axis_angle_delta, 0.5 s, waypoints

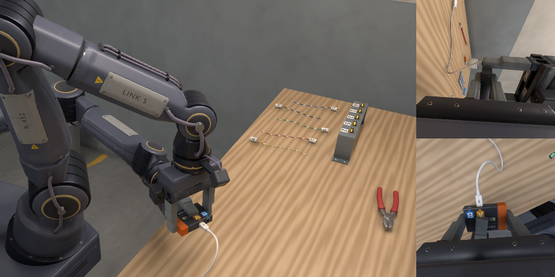R 149 -444 132, 1 0 -100, -90 43 0, 74. L 157 -443 127, -59 -81 0, -1 0 100, 17. Camera -456 -742 689, 80 35 -49, 43 -90 5

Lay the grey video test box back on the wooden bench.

right position: 0.0 0.0 0.0; rotation: -0.69 -0.60 -0.41 0.2; gripper: 6.1
left position: 0.0 0.2 0.0; rotation: -0.50 0.07 -0.86 0.2; gripper: 3.6
